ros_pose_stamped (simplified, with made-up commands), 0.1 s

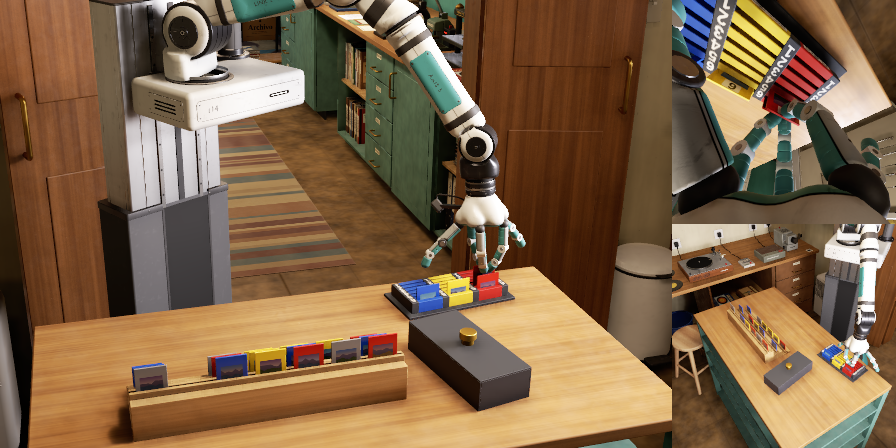R 654 244 71, 14 -1 -99, 65 75 8, 148, tips 0 -119 127, 7 -2 145, 69 95 129, -6 9 147, -10 -3 146. Base. Camera 1633 -1193 858, -65 66 -38, 72 70 0
pose: {position: {x: 0.6542, y: 0.2443, z: 0.0711}, orientation: {x: 0.351, y: 0.934, z: 0.019, w: 0.067}}
gripper: {position: 0.1484}
thumb: {thumb_x: 0.0000, thumb_y: -0.1187, thumb_z: 0.1270}
index: {index_x: 0.0069, index_y: -0.0019, index_z: 0.1450}
middle: {middle_x: 0.0689, middle_y: 0.0946, middle_z: 0.1294}
ring: {ring_x: -0.0057, ring_y: 0.0092, ring_z: 0.1472}
little: {little_x: -0.0097, little_y: -0.0031, little_z: 0.1465}
base: {forward: 0.0000, left: 0.0000, turn_left: 0.000}

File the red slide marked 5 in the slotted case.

pose: {position: {x: 0.6546, y: 0.2448, z: 0.0713}, orientation: {x: 0.351, y: 0.934, z: 0.019, w: 0.068}}
gripper: {position: 0.1464}
thumb: {thumb_x: 0.0000, thumb_y: -0.1189, thumb_z: 0.1268}
index: {index_x: 0.0055, index_y: -0.0016, index_z: 0.1433}
middle: {middle_x: 0.0692, middle_y: 0.0948, middle_z: 0.1291}
ring: {ring_x: -0.0058, ring_y: 0.0077, ring_z: 0.1460}
little: {little_x: -0.0082, little_y: -0.0019, little_z: 0.1446}
